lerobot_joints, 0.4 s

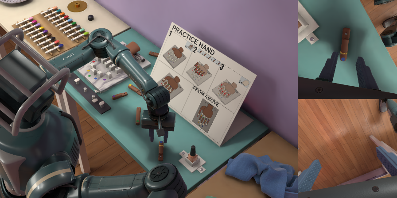R joints 117 28 68 110 65 89 38, 58 -589 950, 0 0 -100, 0 100 0, 110. L joints 105 9 -103 90 -75 81 -45, 431 -27 850, 0 0 -100, -84 55 0, 36. Torso joints 252. Base. Camera 32 -912 2045, 27 65 -72, 91 -41 -3
{"right_j1.pos": 116.8, "right_j2.pos": 28.0, "right_j3.pos": 68.4, "right_j4.pos": 109.8, "right_j5.pos": 65.2, "right_j6.pos": 89.3, "right_j7.pos": 37.9, "right_grip.pos": 100, "left_j1.pos": 105.0, "left_j2.pos": 9.0, "left_j3.pos": -102.5, "left_j4.pos": 89.7, "left_j5.pos": -74.8, "left_j6.pos": 80.5, "left_j7.pos": -45.3, "left_grip.pos": 33, "t1.pos": 252.1, "forward.pos": 0.0, "left.pos": 0.0, "turn_left.pos": 0.0}

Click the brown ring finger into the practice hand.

{"right_j1.pos": 116.8, "right_j2.pos": 28.0, "right_j3.pos": 68.4, "right_j4.pos": 109.8, "right_j5.pos": 65.2, "right_j6.pos": 89.4, "right_j7.pos": 37.9, "right_grip.pos": 100, "left_j1.pos": 104.6, "left_j2.pos": 9.2, "left_j3.pos": -104.1, "left_j4.pos": 89.8, "left_j5.pos": -75.1, "left_j6.pos": 78.9, "left_j7.pos": -40.9, "left_grip.pos": 33, "t1.pos": 251.6, "forward.pos": -0.2, "left.pos": 0.2, "turn_left.pos": 0.0}
